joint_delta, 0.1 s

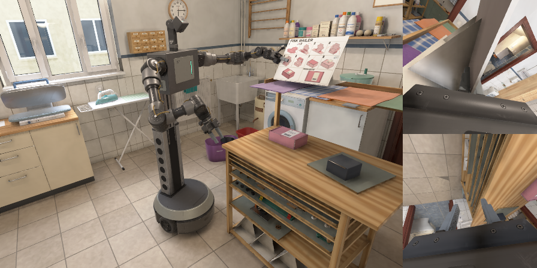R joints 36 34 -42 113 -84 -58 -42, 530 -217 1005, 53 11 -84, 4 99 16, 50. L joints 76 65 -61 85 -27 11 111, 724 420 1389, 84 -52 -16, -38 -78 50, 3. Torso joints 926. Base. Camera 1207 -1344 1609, -53 75 -40, 83 56 -6

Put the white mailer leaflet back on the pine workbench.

R497501501501504500495500 L511503477578527437537497 T501 B500500500
